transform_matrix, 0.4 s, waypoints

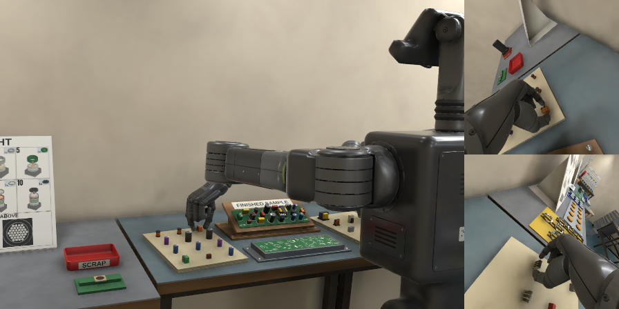R 598 -283 838, 0 0 -100, 14 -99 0, 16, tips 15 25 124, 15 68 125, 6 43 74, -10 40 66, -21 39 60. L 623 268 829, 0 0 -100, 11 -99 0, 11, tips 15 -28 124, 15 -65 126, 6 -44 75, -10 -40 66, -21 -39 60. Camera -658 727 1301, 90 -38 -19, -38 -92 6
right matrix: 0.991 0.136 0.004 0.598 0.136 -0.991 0.000 -0.283 0.004 0.000 -1.000 0.838; gripper: 0.016; thumb: 0.015 0.025 0.124; index: 0.015 0.068 0.125; middle: 0.006 0.043 0.074; ring: -0.010 0.040 0.066; little: -0.021 0.039 0.060
left matrix: 0.994 0.110 0.001 0.623 0.110 -0.994 0.001 0.268 0.001 -0.001 -1.000 0.829; gripper: 0.011; thumb: 0.015 -0.028 0.124; index: 0.015 -0.065 0.126; middle: 0.006 -0.044 0.075; ring: -0.010 -0.040 0.066; little: -0.021 -0.039 0.060

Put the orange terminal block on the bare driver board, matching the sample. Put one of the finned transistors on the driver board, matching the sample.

right matrix: 0.991 0.136 0.004 0.598 0.136 -0.991 0.001 -0.283 0.004 0.000 -1.000 0.838; gripper: 0.007; thumb: 0.015 0.032 0.124; index: 0.016 0.062 0.125; ring: -0.010 0.040 0.065
left gripper: 0.002; thumb: 0.015 -0.035 0.124; index: 0.016 -0.057 0.126; middle: 0.006 -0.044 0.074; ring: -0.010 -0.040 0.065
